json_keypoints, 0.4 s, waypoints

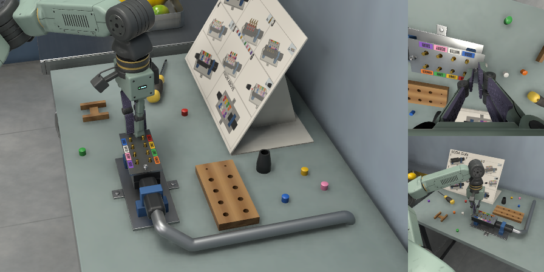R 660 29 87, 0 0 -100, -23 97 0, 8. Camera 521 -1103 905, 19 78 -60, 97 -24 0
{"arm": {"points": [660.1, 28.2, 207.3, 663.0, 15.1, 87.3, 656.7, 42.2, 87.4]}}

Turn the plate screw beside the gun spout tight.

{"arm": {"points": [659.8, 30.0, 207.4, 672.8, 13.3, 87.3, 646.2, 47.4, 87.5]}}
